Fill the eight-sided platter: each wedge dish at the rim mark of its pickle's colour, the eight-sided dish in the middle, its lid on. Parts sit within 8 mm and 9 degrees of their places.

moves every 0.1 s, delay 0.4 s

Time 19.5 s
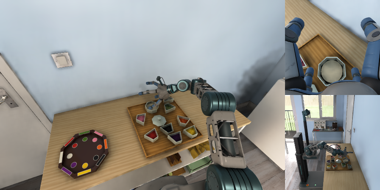C540 R510650423425558533566557549160t500411658i589500658m500589658r411500658e571589341

R500506500t500511500
R500502500t500511499i489500499m500489499r510500499
Rt500503501i495500501m500495501r504500501
R500500500t500513501i478500502m500478502r522500502
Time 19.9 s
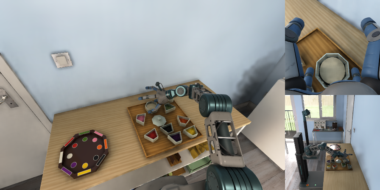C540 R510659422425558532566557549155t500413658i587500658m500587658r413500658e570592343

Rt500525501i460500499m500458499r542500499
Rt500536498i446500492m500443493r557500493
Rt500524498i462500493m500448494r552500494
Rt500480499i530500499m500498499r502500499
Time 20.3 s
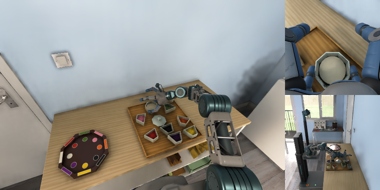C540 R510660422425558533566557549134t500425658i575500658m500577658r422500658e570593343

hold
Rr503500498
Rr506500499
Rm500494500r507500500
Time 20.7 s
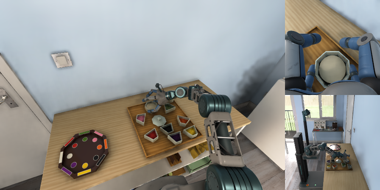C540 R510660422425558533566557549097t500458657i526500654m500574658r425500658e570593343

Rr507500501
R500499500m500493500r508500501
R500491500m500492500e500498497
R500481499m500491501r509500501e500493494
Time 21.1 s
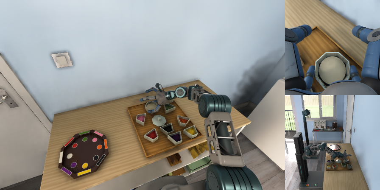C540 R510660422425558533566557549131t500427658i571500657m500577657r423500656e570593343

R495468495r510500501e498485489
R488461490m500490502r510500502
R474471478r511500502
R461489467m500489502r511500502
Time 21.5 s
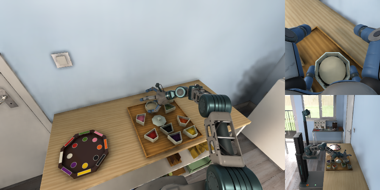C541 R510657422425558533566557549130t500427658i573500657m500576656r424500656e570591342

R453497461500501500500m500488502r512500502
R452500460e475483469
R453501459m500487502r513500502e476486469
R453501460e476488474
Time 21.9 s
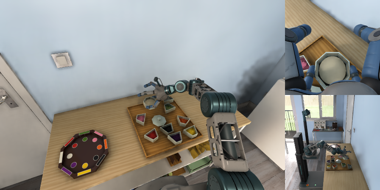C541 R502645416425558533566558549130t500427658i573500657m500576657r424500657e565582333

R453500460500500500500m500486501r514500501
R453500460500501500500
R453500460m500485501r515500501
R452500459m500485501e477485484
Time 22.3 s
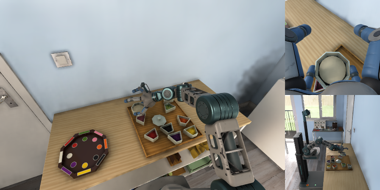C540 R481644398425557534566557548130t500427658i573500657m500576657r424500657e555574320

R452501460m500484501r516500501e477483490
R453501460499501500500e476483494
R453501460m500483501r517500501e475485496
R453501460e473489498
